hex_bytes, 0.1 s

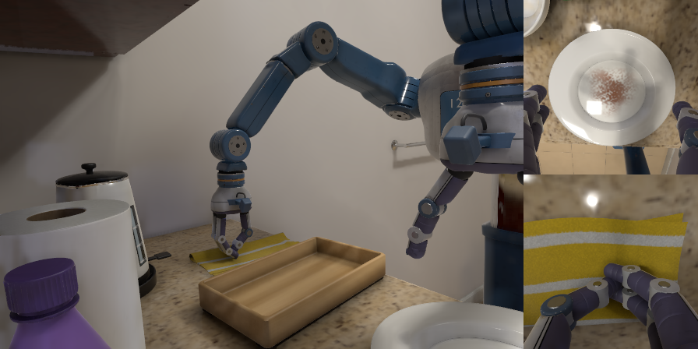R -79 275 755, -4 100 -2, -86 -4 -51, 0, tips 0 2 141, 12 1 145, -12 1 145. L 205 140 310, 0 100 0, -58 0 81, 126, tips 0 75 145, 12 -74 147, -12 -74 147. Camera 302, -1 14 99, 100 6 0

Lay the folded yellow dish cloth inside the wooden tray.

80180B7BD800800800FFF800800800800800800800812803800800800800800800000800800800800800800800800800
